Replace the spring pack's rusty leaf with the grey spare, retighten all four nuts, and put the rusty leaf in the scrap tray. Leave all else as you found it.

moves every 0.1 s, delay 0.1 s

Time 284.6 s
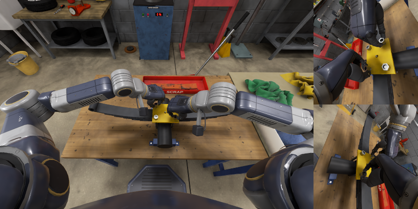C556 R523616318506600507410502543006t516531624i516560626m507545563r490543556l478541551e618573284 L500618335495599516409502459005t516467624i515438625m507455562r490457556l478458550e402576305 E500556

R500499500496500502500 L501499497511500503500
R500500500498500502500 L500499498507500502500
R500501499 L500500498
R500502499 L500502499
hold
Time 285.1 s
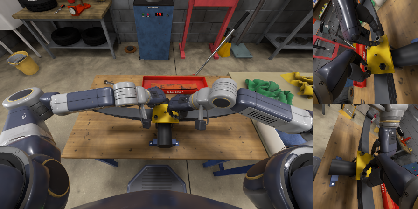C556 R522616318502600502410501543006t516531624i516560626m507545563r490543556l478541551e619574283 L500618334490595530409504459005t516467624i515438625m507455562r490457556l478458550e403577305 E500556

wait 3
Rt501508498i501491498 Lt500492498i501507498
Rt500503499i500497499 Lt500497499i500502499
Rt500499500i500501500 Lt500501500i500499500
Rt500498500i500502500 Lt500502500i500498500
Rt500497500i500503500 Lt500503500i500497500
R500500499t500496500i500504500 Lt500504500i500496500
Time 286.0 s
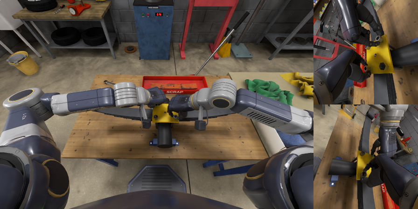C556 R522616318502600503410501543009t516529624i516561626m507545563r490543556l478541551e619574283 L500618334490595530409504459008t515469624i515437625m507455562r490457556l478458550e403577305 E500556

Rt500489500i500513500m500501504r500498504l500499502 Lt500513500i500488500m500501505r500502504l500502504
Rt500486500i500516500m500499504r500499504l501498505 Lt500515500i500487500m500501506r500501503l500501503
Rm499500506r500498507l500499504 Li500489500m500500506r500502507l501502506
Rt499494500m499500506 Lm499500506r500500504l501501503
Ri499502500m500500506r500500504l500500502 Lm499500506r500501503l500500502
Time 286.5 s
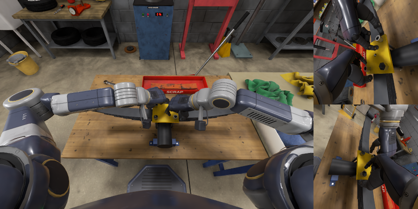C556 R522616318503600503410501543032t516515624i516578626m506544568r490541561l478540555e619574283 L500618334490595530409504459030t515484624i515422625m507456569r490459561l478460555e403577305 E500556

Rm500499505r500500502 Lr500500502l500500502
R501500499r500500502 Lr500500502
R506500497499500501500l500500502 L499499499499500499500r500500502
R513499495498500502500r500500502 L498499498497500499500r500500502l500500502
R520499498498500502500 L496498498493500498500
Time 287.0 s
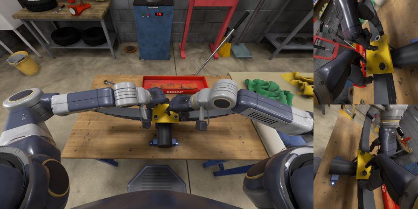C556 R525617317501600501410501543033t515514625i515579626m506543574r490541565l478540558e621575278 L500618334491596528409504459032t515485624i515421625m506456574r490459564l478461558e403577305 E500556

R523500500l501500501e510499474 L495497498490500497500r500501501
R520500494e509497475 L493497497488500496500r500501501l501500501
R512500485e507498478 L492497496487500496500
R500500481i502495500l500499501 L489497489488500496500
R489500482 L486497483490500496500
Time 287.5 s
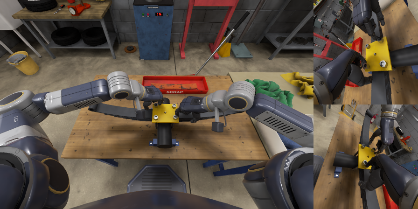C556 R534617314500600500410500544033t515514625i513580626m506543574r490541566l479540559e625575265 L497617332497600508409501458032t515485624i515421625m506456574r490460566l479461560e398576300 E500556

R481500492i502500500 L482499488494500498500e485500484
R480500504i501503500 L479500498i500507500
R487500514i500506500 L483501511499500500500i499508500
R498500520i499508500 L492501521i498506500
R511500518i498509500 L505501520i498501500
